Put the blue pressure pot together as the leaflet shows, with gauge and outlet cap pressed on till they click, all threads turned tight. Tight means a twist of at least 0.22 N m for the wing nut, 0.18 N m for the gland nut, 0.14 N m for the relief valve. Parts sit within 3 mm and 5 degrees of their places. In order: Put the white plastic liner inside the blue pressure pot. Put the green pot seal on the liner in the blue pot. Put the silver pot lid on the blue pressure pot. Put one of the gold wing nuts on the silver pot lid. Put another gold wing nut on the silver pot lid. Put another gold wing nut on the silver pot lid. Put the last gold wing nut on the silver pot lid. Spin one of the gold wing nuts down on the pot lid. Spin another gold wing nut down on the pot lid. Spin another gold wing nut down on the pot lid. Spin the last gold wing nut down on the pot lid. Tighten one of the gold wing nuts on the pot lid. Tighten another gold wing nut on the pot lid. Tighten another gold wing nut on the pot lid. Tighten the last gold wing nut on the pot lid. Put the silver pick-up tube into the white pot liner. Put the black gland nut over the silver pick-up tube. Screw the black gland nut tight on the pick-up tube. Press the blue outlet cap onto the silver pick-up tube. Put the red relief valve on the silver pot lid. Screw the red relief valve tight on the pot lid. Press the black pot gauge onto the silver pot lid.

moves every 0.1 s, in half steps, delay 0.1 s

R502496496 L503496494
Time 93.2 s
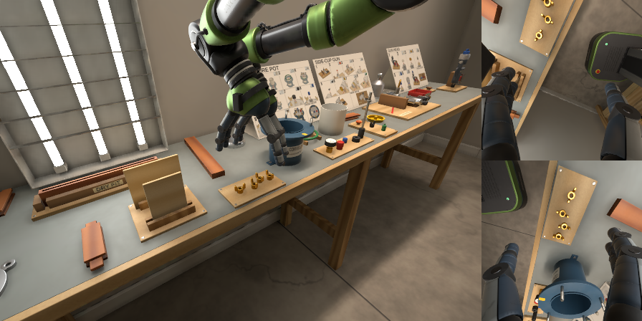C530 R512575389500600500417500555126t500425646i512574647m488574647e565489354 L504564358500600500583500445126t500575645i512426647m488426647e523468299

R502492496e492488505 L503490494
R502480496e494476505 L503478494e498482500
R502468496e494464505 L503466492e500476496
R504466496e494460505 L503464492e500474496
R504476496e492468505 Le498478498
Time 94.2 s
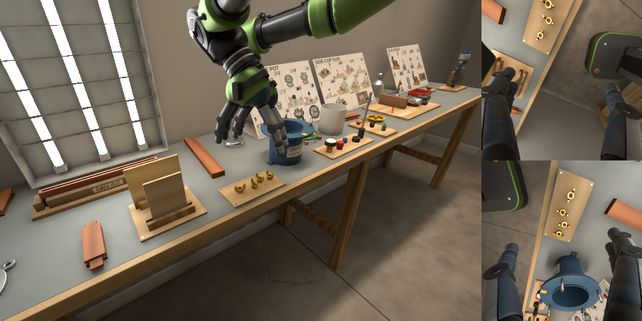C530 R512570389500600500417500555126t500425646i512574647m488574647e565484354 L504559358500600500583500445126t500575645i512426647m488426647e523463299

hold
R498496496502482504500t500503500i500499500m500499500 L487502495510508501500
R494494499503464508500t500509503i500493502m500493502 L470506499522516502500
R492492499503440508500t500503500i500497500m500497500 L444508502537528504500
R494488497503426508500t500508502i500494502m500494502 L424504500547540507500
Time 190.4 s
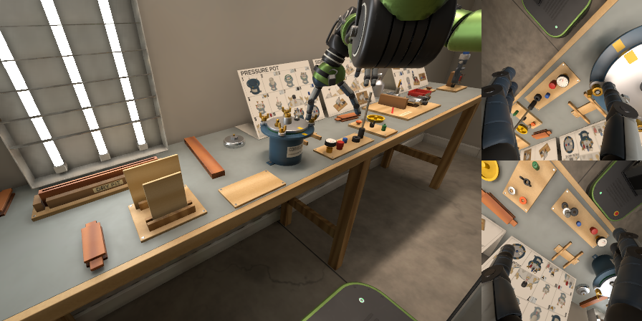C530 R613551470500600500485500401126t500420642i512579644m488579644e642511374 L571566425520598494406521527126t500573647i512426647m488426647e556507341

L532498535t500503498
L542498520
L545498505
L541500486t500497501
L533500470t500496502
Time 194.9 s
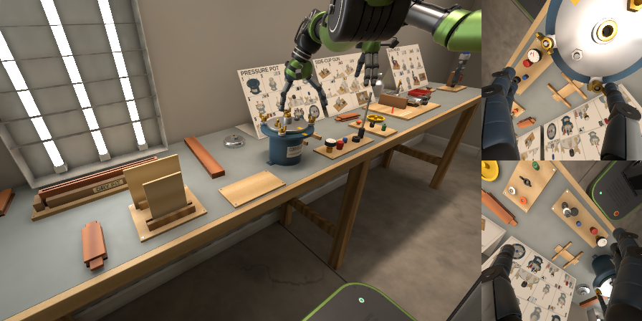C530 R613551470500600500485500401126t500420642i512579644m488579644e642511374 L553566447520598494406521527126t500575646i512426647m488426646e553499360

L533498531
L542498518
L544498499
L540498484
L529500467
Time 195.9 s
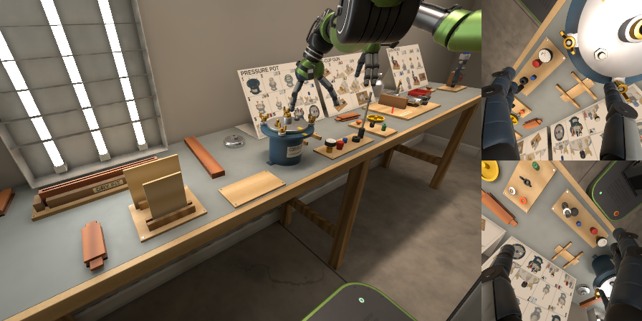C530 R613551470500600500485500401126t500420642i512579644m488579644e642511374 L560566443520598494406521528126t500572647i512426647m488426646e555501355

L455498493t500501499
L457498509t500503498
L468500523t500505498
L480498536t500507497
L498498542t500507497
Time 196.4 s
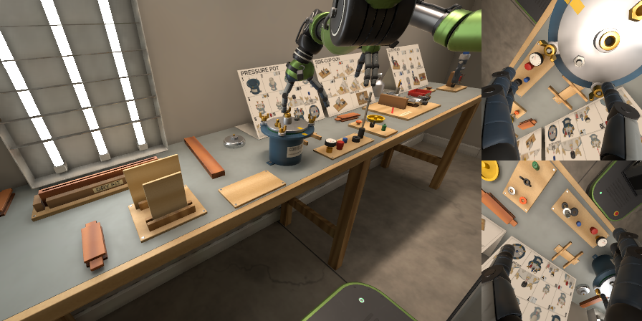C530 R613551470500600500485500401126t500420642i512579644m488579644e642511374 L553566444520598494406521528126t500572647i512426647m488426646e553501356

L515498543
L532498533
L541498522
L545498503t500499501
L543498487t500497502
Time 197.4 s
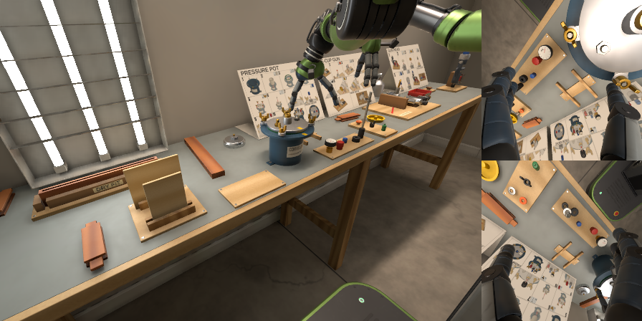C530 R613551470500600500485500401126t500420642i512579644m488579644e642511374 L562566445520598495406521528126t500575646i512426647m488426646e556500357

L459500470
L454500487
L456500505t500503499
L464498520t500505498
L476498535t500506497
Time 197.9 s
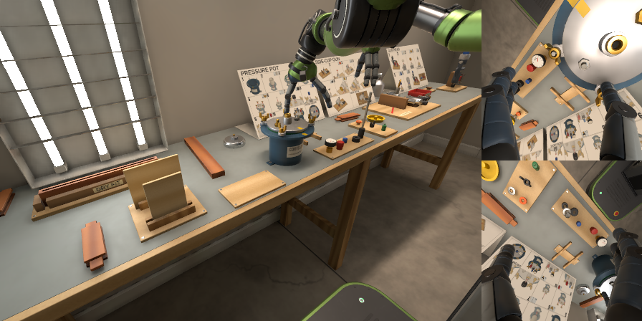C530 R613551470500600500485500401126t500420642i512579644m488579644e642511374 L555566442520598494406521528126t500570648i512426647m488426646e553502354

L494498541t500506497
L511498543t500506497
L528496535
L539498526t500503499
L545498507
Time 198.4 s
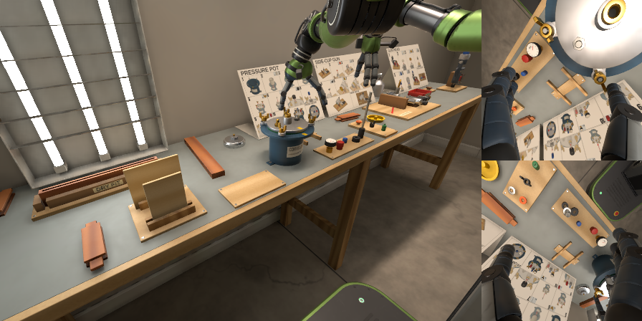C530 R613551470500600500485500401126t500420642i512579644m488579644e642511374 L556566451520598494406521527126t500579643i512426647m488426646e554496364

L544498493t500498501
L535500474t500495502
L524500463t500494503
L507500455t500494503
L491500453t500494503
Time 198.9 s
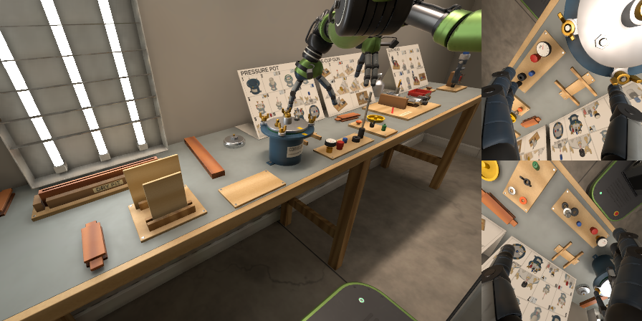C530 R613551470500600500485500401126t500420642i512579644m488579644e642511374 L563566448520598495406521528126t500578644i512426647m488426646e556497362

L473500457t500495502
L462500466t500497501
L456500481
L456498499t500502499
L463498516t500503499
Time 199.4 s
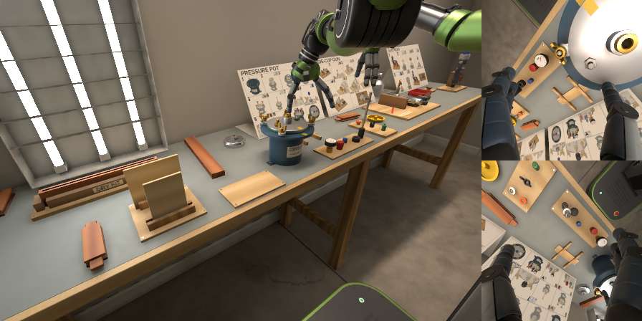C530 R613551470500600500485500401126t500420642i512579644m488579644e642511374 L557566442520598494406521528126t500570647i512426647m488426646e554502354

L477498531t500505498
L489498531t500506497
L501498526t500507497
L504496516
Lt500505498
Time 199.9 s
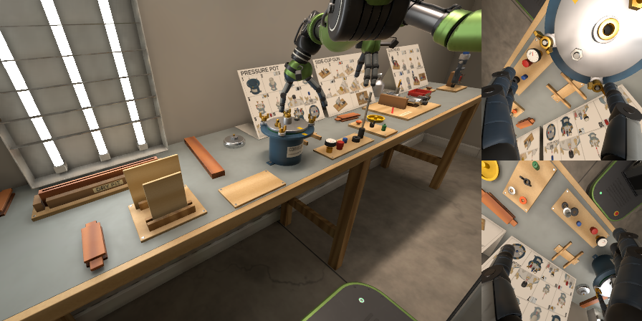C530 R613551470500600500485500401126t500420642i512579644m488579644e642511374 L553567447520598494406521527126t500575645i512426647m488426646e553499359

hold
L502492500t500501500
L502476500
L498460496t500498501
L480460482
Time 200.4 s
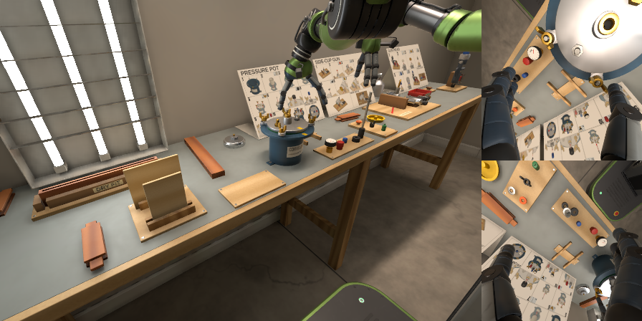C530 R613551470500600500485500401126t500420642i512579644m488579644e642511374 L553563448520598495406521527126t500578644i512426647m488426646e553499360

L458470462t500497501
L438484448t500498501
L432492443
L438498448
L451498459
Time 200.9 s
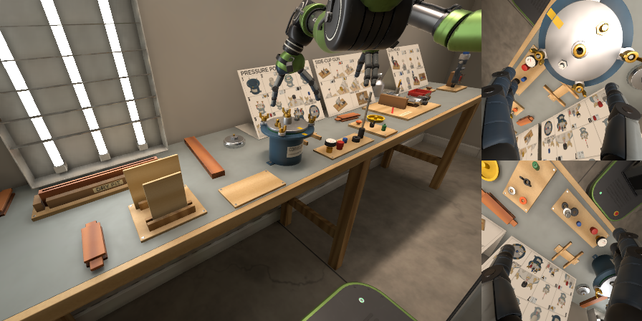C530 R613551470500600500485500401126t500420642i512579644m488579644e642511374 L544560440520598495406521528126t500575645i512426647m488426646e550502353

L469500475
hold
hold
L500498498
hold
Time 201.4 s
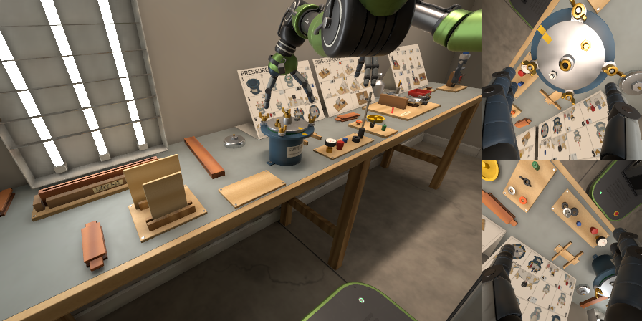C530 R613551470500600500485500401126t500420642i512579644m488579644e642511374 L539560436520598494406521528126t500575646i512426647m488426646e548504348

hold
L500510496
L500522496
L502530496
L502530496
L507522493
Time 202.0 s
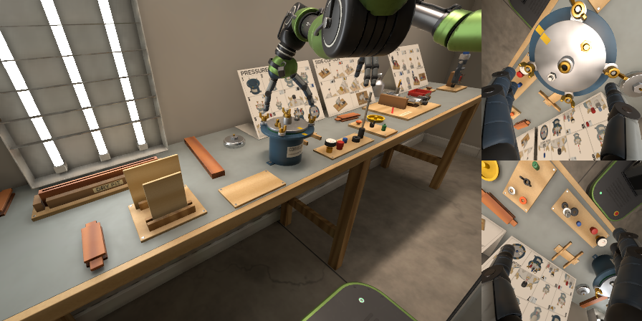C530 R613551470500600500485500401126t500420642i512579644m488579644e642511374 L539563436520598494406521528126t500575646i512426647m488426646e548504348

L513512487
L515504474
L512500464
L498500458
L481498458
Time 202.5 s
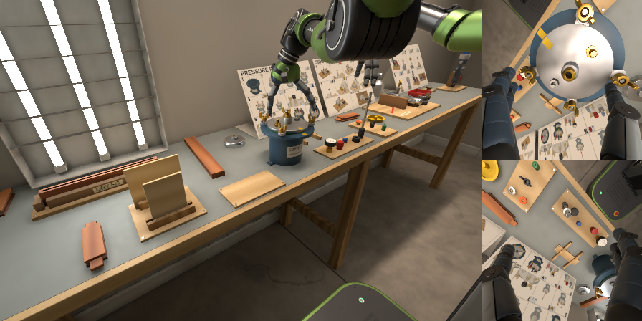C530 R613551470500600500485500401126t500420642i512579644m488579644e642511374 L541565432520598495406521528126t500575645i512426647m488426646e549506343

L466500463
L457500476
L455500495t500502499
L459500510
L469498527t500504498
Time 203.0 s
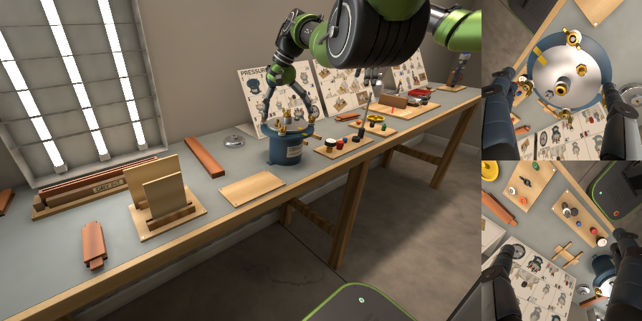C530 R613551470500600500485500401126t500420642i512579644m488579644e642511374 L535566427520598494406521528126t500572647i512426647m488426646e548507339

L484498538t500504498
L502498542t500504498
L518498540t500504498
L534498533
L542498520t500501500
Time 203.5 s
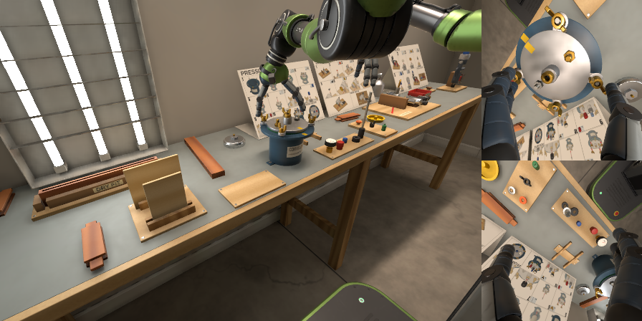C530 R613551470500600500485500401126t500420642i512579644m488579644e642511374 L533566435520598494406521527126t500577644i512426647m488426646e547504348

L544498501500502500500t500499501
L541500486t500497502
L531500471t500495503
L520500460t500494503
L501500454t500493503
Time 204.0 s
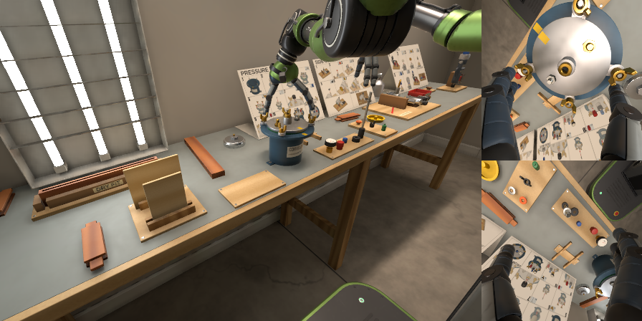C530 R613551470500600500485500401126t500420642i512579644m488579644e642511374 L541566435520598494406520528126t500580644i512426647m488426646e549505346

L485500453t500493502
L470500461t500495502
L459500470
L455500489t500501500
L456500505t500503498
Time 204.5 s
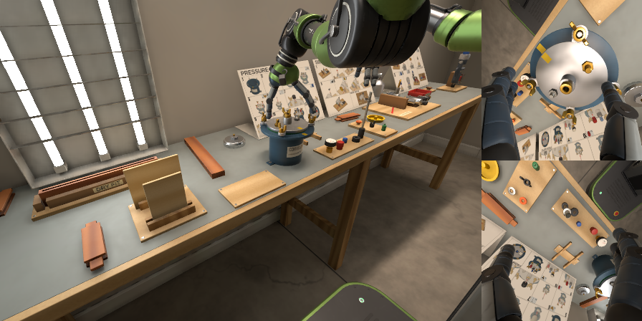C530 R613551470500600500485500401126t500420642i512579644m488579644e642511374 L537566427520598494406521528126t500569648i512426647m488426646e548507339

L466500524t500505498
L478498535t500507497
L496498541t500507497
L513498543t500507497
L528498535t500505498
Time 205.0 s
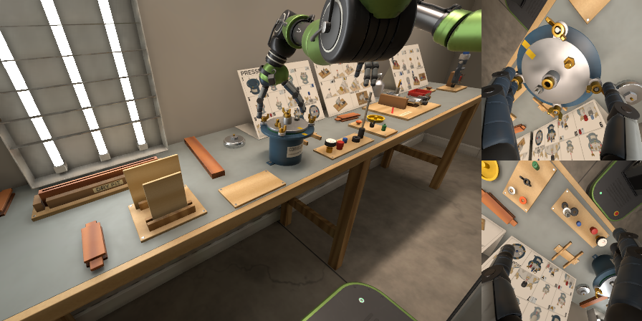C530 R613551470500600500485500401126t500420642i512579644m488579644e642511374 L531566432520598494406521528126t500573646i512426647m488426646e546505345

L539498524t500503499
L545498507
L543500491t500498501
L536500476t500496502
L524500463t500495502
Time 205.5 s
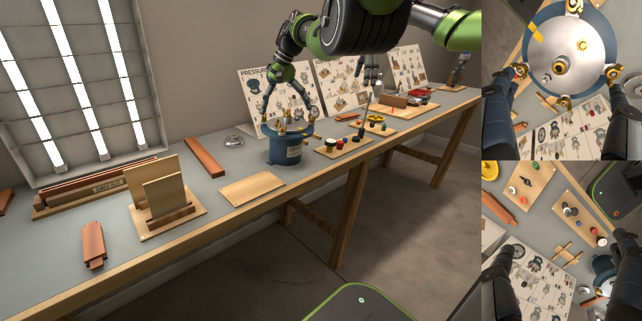C530 R613551470500600500485500401126t500420642i512579644m488579644e642511374 L538566437520598494406521528126t500581643i512426647m488426646e548504349

L507500455t500494503
L491500453t500493503
L473500457t500494503
L462500464t500496502
L454500483t500499500
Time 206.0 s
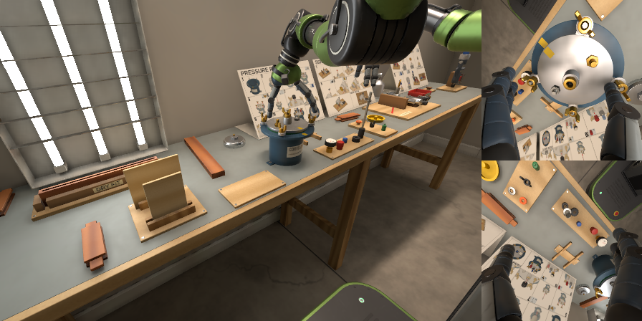C530 R613551470500600500485500401126t500420642i512579644m488579644e642511374 L540566429520598494407521529126t500573646i512426647m488426646e549507341

L454500499t500502499
L462500518t500504498
L473498531t500506497
L490498539t500506497
L507498544t500507497
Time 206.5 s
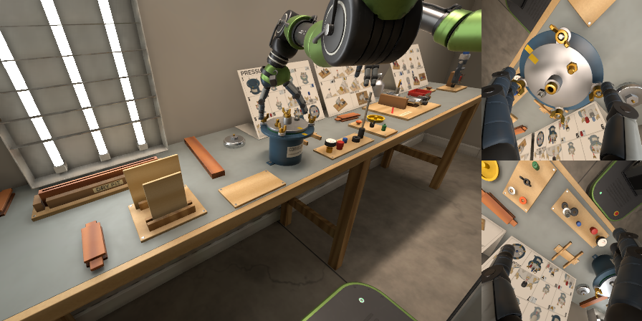C530 R613551470500600500485500401126t500420642i512579644m488579644e642511374 L531566430520598494406521528126t500571647i512426647m488426646e546506344

L524498538t500506498
L537498530
L544498513
L544498497t500498501
L536500478
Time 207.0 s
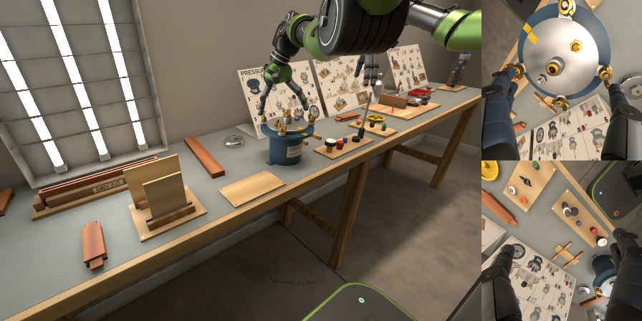C530 R613551470500600500485500401126t500420642i512579644m488579644e642511374 L536566437520598494406521528126t500580643i512426647m488426646e548504349

L525500467t500495502
L510500465t500494503
L501500470t500494503
L498500478t500494503
L497498486
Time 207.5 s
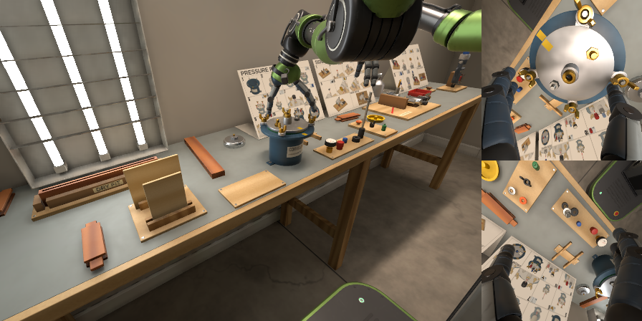C530 R613551470500600500485500401126t500420642i512579644m488579644e642511374 L541566433520598494406521529126t500577645i512426647m488426646e549506344

hold
L497492494
L497472494
L495454494500496502500t500497499i500504500m500504500
L488452497500486502500t500491499i500512500m500512500
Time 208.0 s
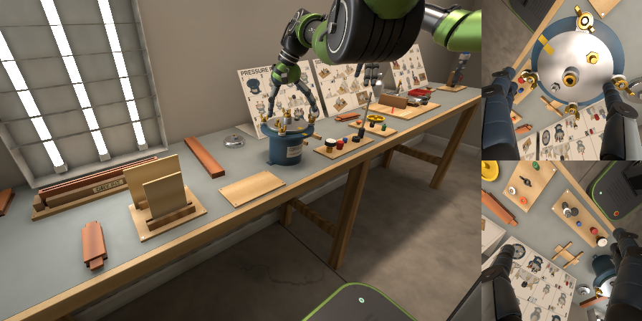C530 R613551470500600500485500401126t500420642i512579644m488579644e642511374 L541565431520598494407521529126t500572647i512426647m488426646e549506343

L480466500500472504500m500512500
L472484505500462504500t500491499i500511500m500511500
L469498507501456506500t500491499i500511500m500511500
L467504508501454506500t500490500i500511500m500511500
L466504506501454508500t500489500i500511500m500511500
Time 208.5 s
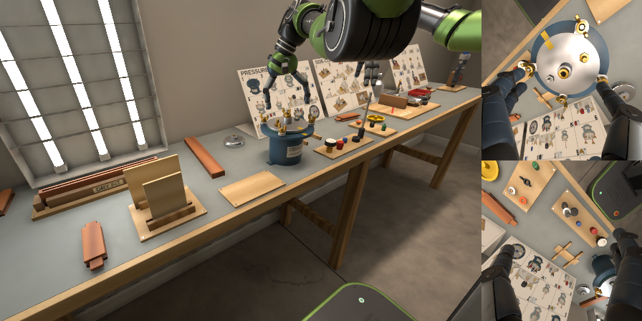C530 R613551470500600500485500401126t500420642i512579644m488579644e642511374 L536559432518598499402518507098t500558646i512443647m488443647e548505346

L466504504499454508500t500489500i500511500m500511500
L468504503499454506500t500489500i500511500m500511500
L466504506499454506500t500489500i500511500m500512500
L468506505499454506500t500489500i500511500m500512500
L469506507499454506500t500489500i500512500m500512500
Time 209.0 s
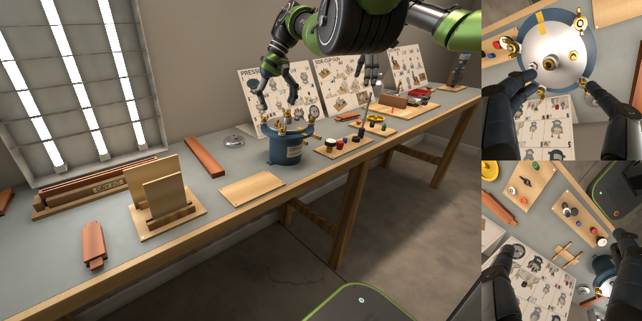C530 R613551470500600500485500401126t500420642i512579644m488579644e642511374 L528560434513599504405513474066t500542646i512459647m488460647e546503351

L469506507497454506500t500488500i500512500m500512500
L466504506497454506500t500488500i500513500m500512500
L466504506497454506500t500487500i500513500m500513500
L468504505496456504500t500496499i500502499m500502499
L472504505496460504500t500494498i500505499m500505499
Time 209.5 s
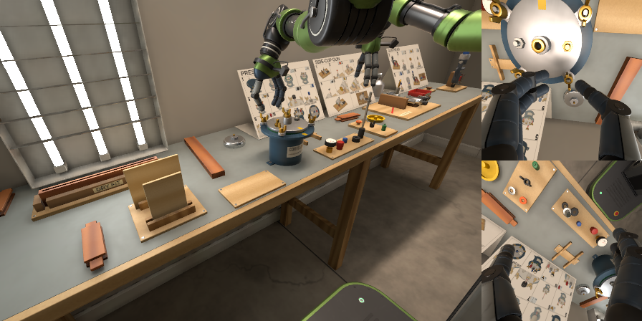C530 R613551470500600500485500401126t500420642i512579644m488579644e642511374 L522562436507600505418509443031t500525646i512477647m488477647e544499358

L480502502498474502500t500496500i500504500m500504500
Lt500496499i500504499m500504499
Lt500493498i500506498m500506498
L500498498500498500500t500498500i500503500m500502500
Lt500498500i500502500m500502500
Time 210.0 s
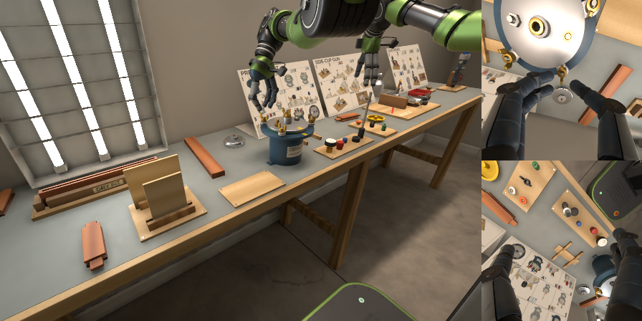C530 R613551470500600500485500401126t500420642i512579644m488579644e642511374 L518562437505600505427507432021t500519644i512481646m488482646e542498361

Lt500495498i500504499m500504499
Lt500500501i500501500m500500501
L500506496500498500500t500503501i500498501m500498501
L502516496500496500500t500499500i500501500m500501500
L502528496500492500500t500502501i500499501m500499501
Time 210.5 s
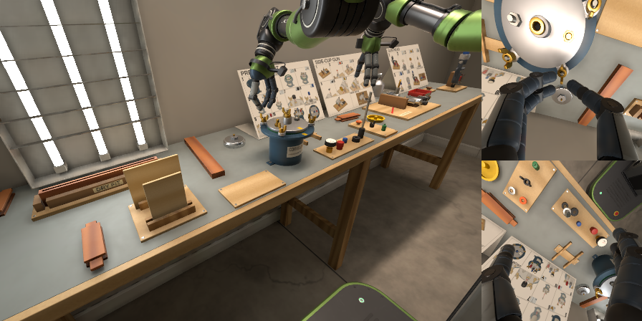C530 R613551470500600500485500401126t500420642i512579644m488579644e642511374 L518563437505600505428507431018t500518645i512483646m488483646e542497362

L502532498500490500500
L500536498t500502501
L500534498i500499500
L500528498502498500500
L500518498
